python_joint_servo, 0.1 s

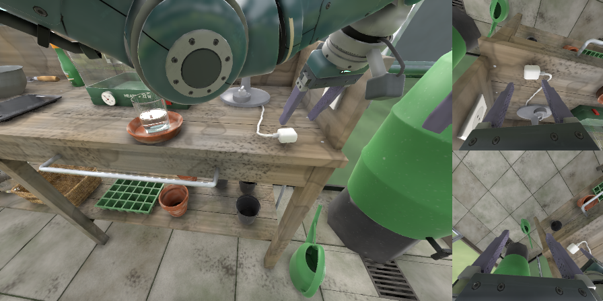R joints 89 5 -76 78 -94 104 -107, 349 5 191, 0 0 -100, 0 100 0, 80. L joints 51 5 -26 65 -2 -105 79, 474 216 85, 22 36 -91, -89 45 -4, 60. Torso joints 626. Camera 153 67 243, 48 61 -63, 79 -62 0
right.servo_j([1.554, 0.080, -1.324, 1.364, -1.640, 1.808, -1.868])
right.gripper.move(0.080)
left.servo_j([0.892, 0.080, -0.447, 1.143, -0.027, -1.837, 1.371])
left.gripper.move(0.060)
torso.move(0.626)

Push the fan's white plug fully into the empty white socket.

left.servo_j([0.891, 0.080, -0.447, 1.144, -0.027, -1.837, 1.370])
